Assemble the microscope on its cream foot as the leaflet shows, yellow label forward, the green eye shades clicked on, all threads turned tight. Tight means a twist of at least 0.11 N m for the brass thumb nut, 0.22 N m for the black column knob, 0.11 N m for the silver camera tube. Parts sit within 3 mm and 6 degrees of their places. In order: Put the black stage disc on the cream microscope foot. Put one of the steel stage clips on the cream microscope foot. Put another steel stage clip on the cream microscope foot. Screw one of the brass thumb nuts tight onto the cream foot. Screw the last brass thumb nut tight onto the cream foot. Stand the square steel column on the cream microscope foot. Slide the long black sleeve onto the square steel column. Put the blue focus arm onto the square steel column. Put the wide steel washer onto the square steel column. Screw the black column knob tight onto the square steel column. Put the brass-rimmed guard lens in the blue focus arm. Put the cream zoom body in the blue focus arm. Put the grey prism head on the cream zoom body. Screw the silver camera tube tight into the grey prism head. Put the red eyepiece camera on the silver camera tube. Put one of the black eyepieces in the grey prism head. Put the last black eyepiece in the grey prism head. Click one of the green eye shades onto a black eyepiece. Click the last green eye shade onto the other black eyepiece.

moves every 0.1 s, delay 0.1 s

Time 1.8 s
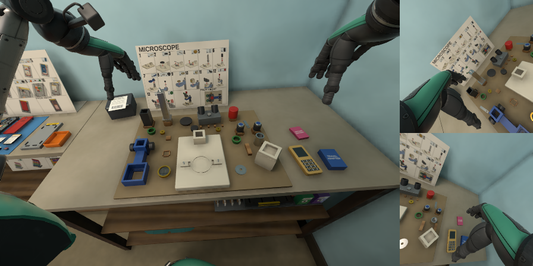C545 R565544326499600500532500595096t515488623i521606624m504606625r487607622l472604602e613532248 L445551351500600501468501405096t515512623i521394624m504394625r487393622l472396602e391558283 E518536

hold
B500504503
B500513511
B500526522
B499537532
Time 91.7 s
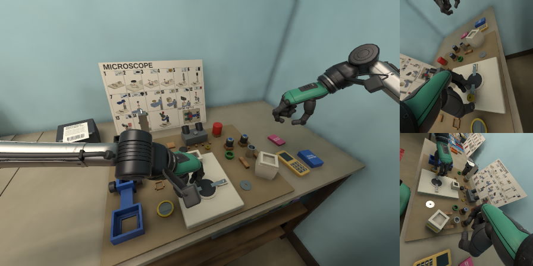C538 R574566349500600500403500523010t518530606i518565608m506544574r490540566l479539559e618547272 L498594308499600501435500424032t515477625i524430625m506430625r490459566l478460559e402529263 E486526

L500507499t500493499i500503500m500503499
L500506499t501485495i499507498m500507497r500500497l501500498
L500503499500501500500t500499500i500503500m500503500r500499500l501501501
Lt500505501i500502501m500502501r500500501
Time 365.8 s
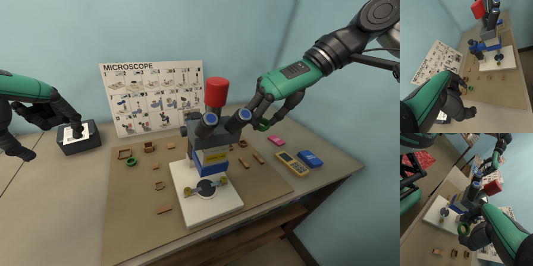C537 R540548323495598519402499480028t515525624i524569625m506568625r490542556l478542551e621531266 L442547298498600500442499418035t515487624i515420626m506456574r490460566l479461559e377526217 E486526

R485454466510500504500
R479456466511500504500
R474463466512499504500
R471485472512499505500
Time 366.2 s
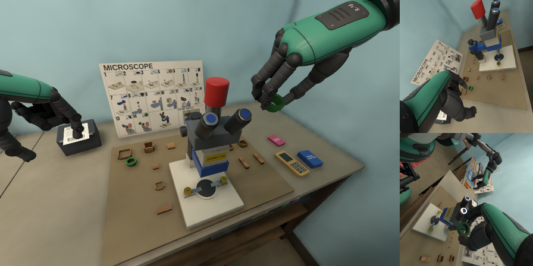C537 R534526308490593536402497480028t515525624i524569625m506568625r490542556l478542551e621528264 L442547298498600500442499418035t515487624i515420626m506456574r490460566l479461559e377526217 E486526

R472508481511500505500
R482518492508500503500
R493517498
R499510500501500501500
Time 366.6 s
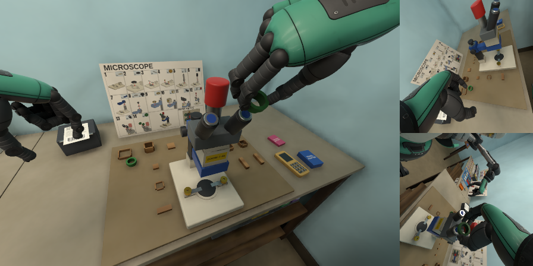C537 R523525300485586550402495479028t515525624i524569625m506568625r490542556l478542551e622527264 L442547298498600500442499418035t515487624i515420626m506456574r490460566l479461559e377526217 E486526

R500504500
hold
hold
hold
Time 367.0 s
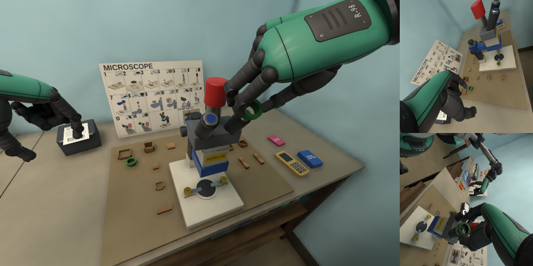C537 R522528300485585550402495479028t515525624i524569625m506568625r490542556l478542551e622528262 L442547298498600500442499418035t515487624i515420626m506456574r490460566l479461559e377526217 E486526

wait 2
R500500500499499500500
R501502501498499500500
R501503502497499500500
R500504502
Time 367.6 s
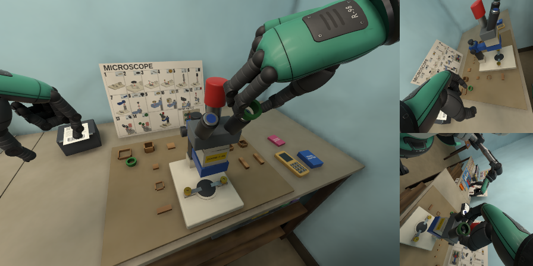C537 R522529301484586549403494478028t515525624i524569625m506568625r490542556l478542551e622528263 L442547298498600500442499418035t515487624i515420626m506456574r490460566l479461559e377526217 E486526

R499504502
R499504501
hold
R500501499
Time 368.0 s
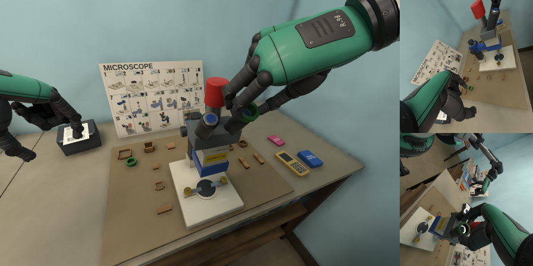C537 R522530302484587547403494478028t515525624i524569625m506568625r490542556l478542551e622529263 L442547298498600500442499418035t515487624i515420626m506456574r490460566l479461559e377526217 E486526

hold
hold
R500503501t503528491i497485495m499486495
R499506503t504537484i497480493m499482492r500501500
R499508504t504538484i497479493m499482492
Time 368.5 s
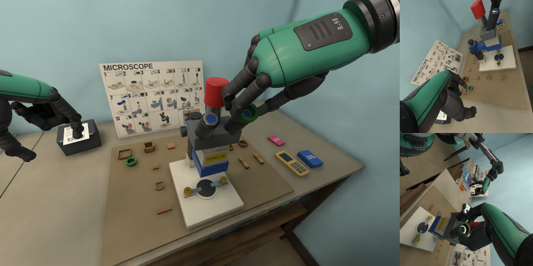C537 R522531302484587547403494478028t515525624i524569625m506568625r490542556l478542551e622529263 L442547298498600500442499418035t515487624i515420626m506456574r490460566l479461559e377526217 E486526

R499510506500500500500t504539484m500482493
hold
Rt504539483i497481494
hold
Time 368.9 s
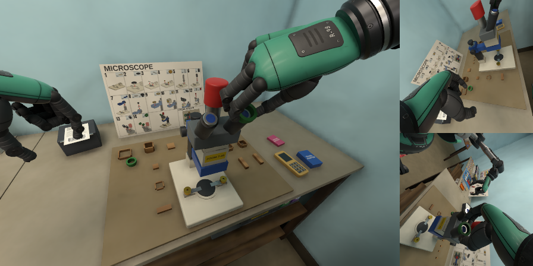C537 R522532303483586548403493478026t515526624i524567625m506567624r490543556l478542551e622530264 L442547298498600501442499418035t515487624i515420626m506456574r490460566l479461559e377526218 E486526

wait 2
R498508504 Lt500502501i501496501m500500505
Lt500510501i503488501m499495523
Lt500518500i505484500m499472543
Lt500521498i506481498m500449542
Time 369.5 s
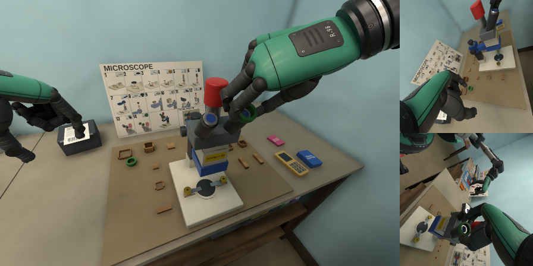C537 R522532303483586548403493478026t515526624i524567625m506567624r490543556l478542551e622530264 L442547298498600501442499418041t515491625i516414627m506456584r490460566l479461559e376526218 E486526

Lt500515498i506487498m501447524
Lm501468505
Lm501485500
hold
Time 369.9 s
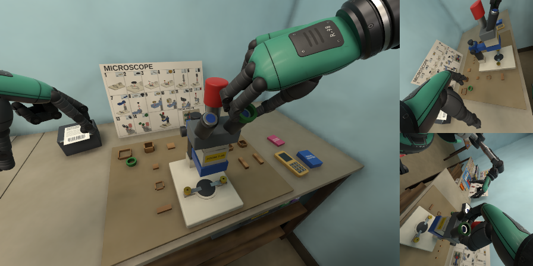C537 R522532303483586548403493478026t515526624i524567625m506567624r490543556l478542551e622529264 L442547298497600501442499418096t515512623i523395624m506400626r490460566l479461559e376526217 E486526

R499507504 L499500502t500498501i500503501m500504500
R500503501 L500497505t500492501i500508501m500511500
R501499498500500500500t503530489i498486496m499486495 L501495509t500489501i500511501m500512500
R501498498t501511498i499495499m500495499 L502501517500499500500t500487501i500511500m500512500
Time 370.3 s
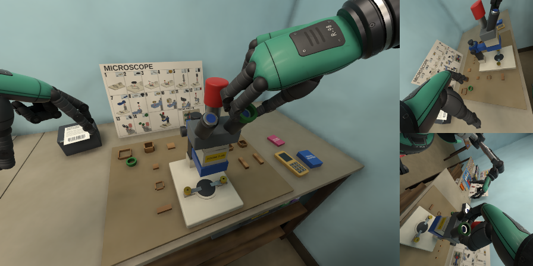C537 R522532303483586548403494478026t515526624i524568625m506567624r490543556l478542551e622529263 L442546299498600501442499418095t515510624i524399626m506401625r490460566l479461559e377525218 E486526

Rt500499500i500501500m500500499 L502511523i500510500m500512500
Rt500499500m501501500 L502522529500499500500i500510500m500512500
Rt500499500i500501500m500501500 L503530533500498500500t500497499i500510500m500505500
R500499499t500499500i500502500m500502500 L504536534t500492500i500504500m500505500
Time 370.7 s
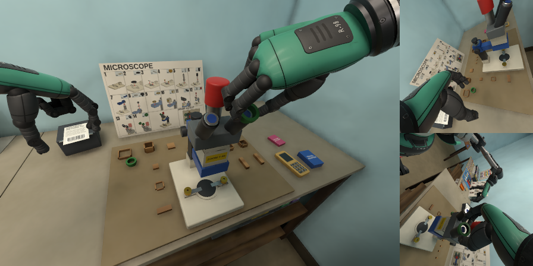C537 R522531302483586548403493478031t515523625i524569625m506569624r490543556l478542551e622529262 L443550308498600500443499418067t515496625i524414626m506417625r490460566l479461559e378525224 E486526

Rt500494500i500506500m500506500r500499501l500499501 L504538533501498500500t500491500i500504500e507505524
R500499498t500493499i499508500m500508500r500500503l500500503 L504540532501498500500t500492500i500503500e507505522
R501498497t500496499i499505500m500505500r500499504l500499504 L503540531501498500500t500499499i500504499m500503499
R502493495t500499500i499500500m500501500r500497504l501497504 L502542529501498500500t501486498i499510499m500509498r500500498l500500498
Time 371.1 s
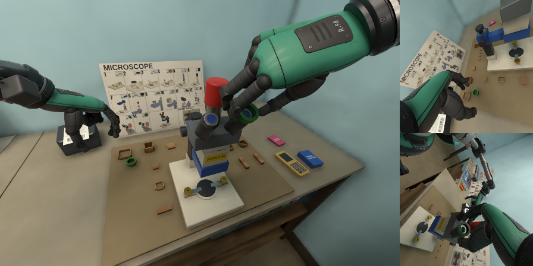C537 R522531302483586548403493478039t515520625i524574625m506573625r490542557l478541552e622529262 L444563321498600500445498416053t515489625i524420626m506421625r490460566l479461559e381527235 E486526

R503486495r500498504l501498504 L502543528501498500500t500498500i501500500m500499500r501500500l500500501
R505477502499502501500i500499500r500499504l501499504 L502543526501498499500i500497500r500500501l500500501
R508470513498504501500t500501500r500500502l501500502 L502541524501498499500m500495501r500500501e511513521
R515473530496506502500r500500502l501500502e493489509 L501537518501498500500e510510517
